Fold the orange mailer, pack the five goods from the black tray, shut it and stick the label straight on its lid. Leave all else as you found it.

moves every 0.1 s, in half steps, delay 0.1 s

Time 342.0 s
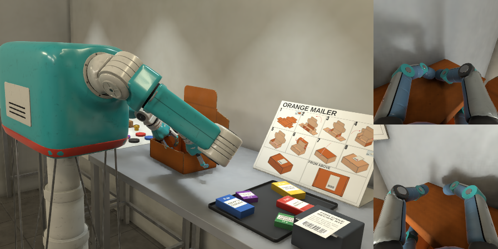C512 R523604561547577543412540524033t500477623i524500623m500523623r477500623e527562471 L487605613553578535504457590011t500508615i510500616m500484620r484500620e391562619

R502518496500502498500e513478507
R503520494r501500499e512480505
R503520494500500498500m500500501r501500500e506490501
Rm500501501
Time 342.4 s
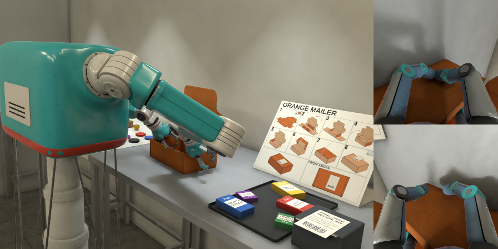C512 R523606561547577543412540525032t500477623i524500623m500523622r477500622e530557473 L487605613553578535504457590011t500508615i510500616m500484620r484500620e391562619

hold
Rr500500501
hold
R507520493
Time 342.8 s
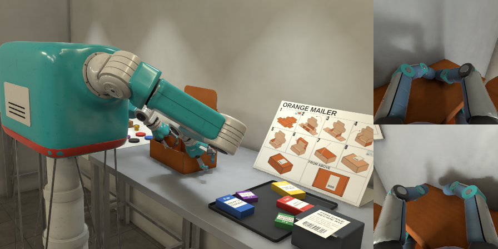C512 R523606561546578543411539524033t500477623i524500623m500523623r477500623e530556474 L487605613553578535504457590011t500508615i510500616m500484620r484500620e391562619

R507524493e500502496
R507528493e502498498 L498504504
R507530493r499500500e500502496
Re497508494
